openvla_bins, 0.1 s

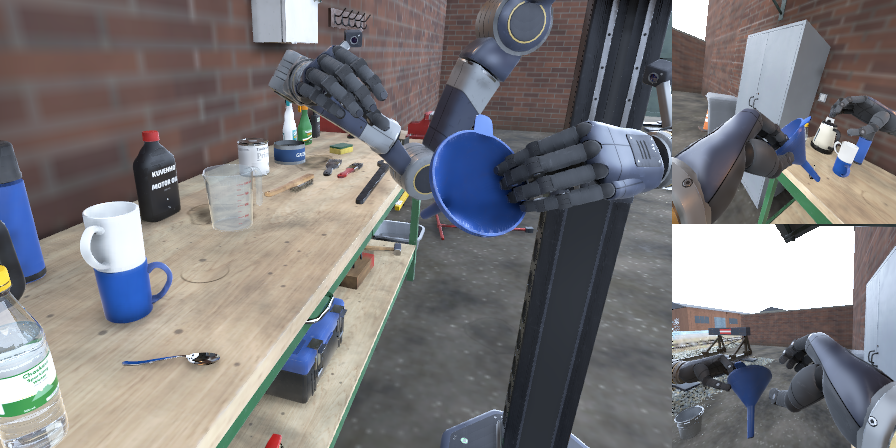R 49 -139 535, 63 68 -38, -23 -30 -92, 41, tips 15 18 124, 21 75 125, 3 75 126, -13 76 121, -27 77 109. L 190 -54 485, -84 26 48, 53 14 84, 0, tips 16 -38 124, 20 -54 125, 5 -52 125, -13 -55 121, -28 -63 109. Camera 422, 1 -93 -36

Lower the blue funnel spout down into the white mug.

133 130 127 127 121 137 110 128 128 128 128 128 128 128 128 128 128 128 128 128 128 128 129 129 127 115 136 128 0 128 128 128 128 128 128 128 128 128 128 128 128 128 128 128
